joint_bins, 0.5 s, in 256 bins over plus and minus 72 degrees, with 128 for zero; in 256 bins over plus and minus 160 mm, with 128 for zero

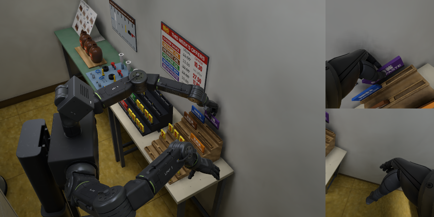R joints -29 133 41 110 97 -56 54, 528 -228 405, 0 0 -100, 100 0 0, 81, tips 13 -10 103, 18 89 104, 3 90 105, -11 90 102, -24 88 86. L joints 100 29 -105 61 73 -58 63, 722 211 269, 5 -12 -99, -94 -35 -1, 0, tips 13 -30 105, 14 -47 105, 5 -37 59, -9 -34 53, -18 -33 47. Torso joints 742. Base. Camera 251 -849 1344, 14 73 -67, 98 -19 0

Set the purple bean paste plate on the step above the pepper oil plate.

128 128 128 128 128 128 128 255 128 128 128 128 128 128 128 128 128 128 128 128 128 128 128 141 161 127 158 129 121 120 0 128 128 128 128 128 128 128 128 128 128 128 128 128 128 128 128 128 128 128
